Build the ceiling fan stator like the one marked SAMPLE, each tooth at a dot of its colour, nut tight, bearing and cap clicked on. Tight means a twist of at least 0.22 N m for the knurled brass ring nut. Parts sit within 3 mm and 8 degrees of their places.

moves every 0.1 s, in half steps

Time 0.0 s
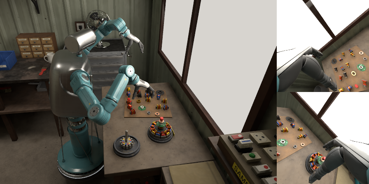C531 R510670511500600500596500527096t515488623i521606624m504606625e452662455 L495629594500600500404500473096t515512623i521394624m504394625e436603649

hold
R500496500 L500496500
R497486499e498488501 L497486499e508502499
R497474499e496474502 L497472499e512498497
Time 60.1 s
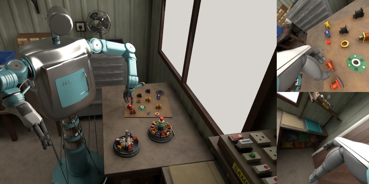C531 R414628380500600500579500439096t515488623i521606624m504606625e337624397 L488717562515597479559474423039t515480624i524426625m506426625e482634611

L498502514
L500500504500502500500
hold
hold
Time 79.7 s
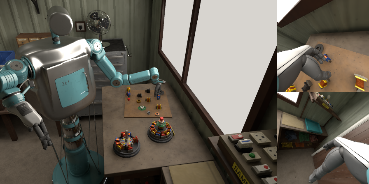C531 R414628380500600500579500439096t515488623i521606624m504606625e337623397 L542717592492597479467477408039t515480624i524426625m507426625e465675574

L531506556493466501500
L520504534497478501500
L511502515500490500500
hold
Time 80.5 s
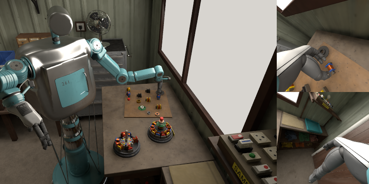C531 R414628380500600500579500439096t515488623i521606624m504606625e337623397 L547718600496597475484474405039t515480624i524426625m507426625e472669576

L499536497
L499538497
L500530500
L500516500
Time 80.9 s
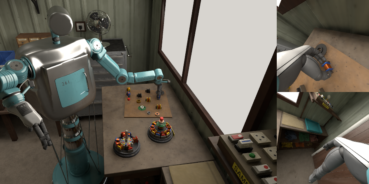C531 R414628380500600500579500439096t515488623i521606624m504606625e337623397 L547725600496597475484474405039t515480624i524426625m507426625e472670576

L500506500
hold
hold
L500500500t500497500i500503500m500503500
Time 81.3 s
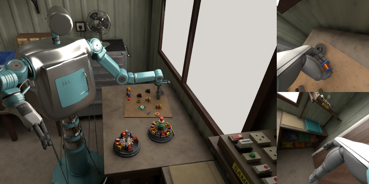C531 R414628380500600500579500439096t515488623i521606624m504606625e337623397 L547726600496597475484474405039t515480624i524426625m507427625e472670576

L500502500t500492500i500509500m500508500
Lt500494500i500507500m500506500
Lt500496499i500501499m500501499
Lt501489497i499502498m499502498
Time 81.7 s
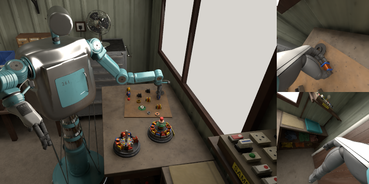C531 R414628380500600500579500439096t515488623i521606624m504606625e337623397 L547726600496597475484474405031t515477624i524431625m507430625e472670576

Lt501484496i499505498m499505498
hold
L500498500i499507499m500507498
L499492497500502500500i499508499
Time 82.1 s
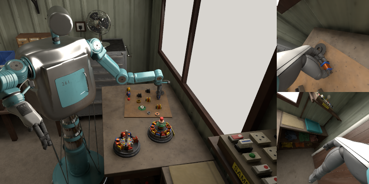C531 R414628380500600500579500439096t515488623i521606624m504606625e337623397 L547726600496597475484474405029t515475624i524430625m506430625e472670576

L497482490500504500500m500508498
L490462468500510500500t501486497
L482444443500518500500
L471440412500530500500
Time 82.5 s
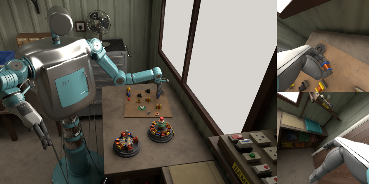C531 R414628380500600500579500439096t515488623i521606624m504606625e337623397 L544717591494597475474475407029t515475624i524431625m506431625e469673573

L464444388500538500500
L459462373500542500500
L457478368500542500500e461522464
L456490365499544502500e464518466
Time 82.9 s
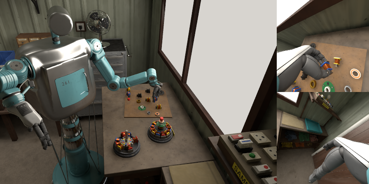C531 R414628380500600500579500439096t515488623i521606624m504606625e337623397 L535709564487597479447475419029t515475624i524431625m506431625e460678565

L458496366499544502500e468514463
L458500366499544502500e469512459
L456502365500544500500e474508459
L456500365500544500500e478504459
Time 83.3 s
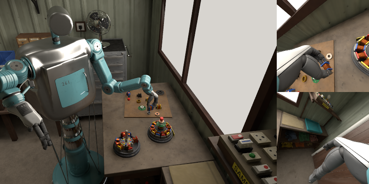C531 R414628380500600500579500439096t515488623i521606624m504606625e337624397 L525710536481597485424476440029t515475624i524431625m506431625e453681557

L458500366500544500500e483500458
L458500366500544500500
L456500365499544502500
L456498365497542501500e499490456
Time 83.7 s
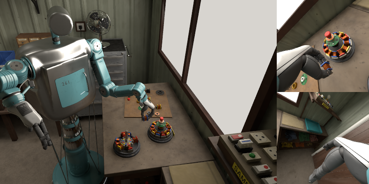C531 R414628380500600500579500439096t515488623i521606624m504606625e337624397 L516709507477597493409476468029t515475624i524431625m506431625e450680547

L458498366498544499500e521484474
L458500366498544499500e545478486
L458502370498542499500e557470482
L461502385498538499500e554466474
